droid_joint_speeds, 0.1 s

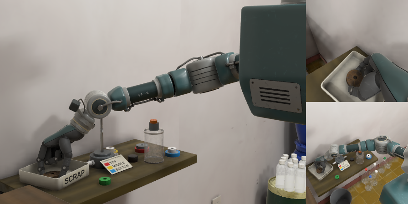R joints 71 -3 -93 56 -107 37 -139, 588 262 20, -24 32 -92, 86 50 -5, 26, tips 16 19 124, 15 76 125, 7 44 63, -10 43 56, -22 42 51. Torso joints 730. Base. Camera -334 798 412, 70 -69 -19, -70 -71 0

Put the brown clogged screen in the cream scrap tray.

[0.02, 0.01, 0.01, 0.02, 0.01, 0.02, 0.01, 0.72, 0.003, -0.012, -0.005, -0.002, 0.021, 0.001, 0.000, 0.000, 0.000, 0.000, 0.000, 0.000, 0.000, 0.000, 0.000, 0.000, 0.000, 0.000, 0.00]
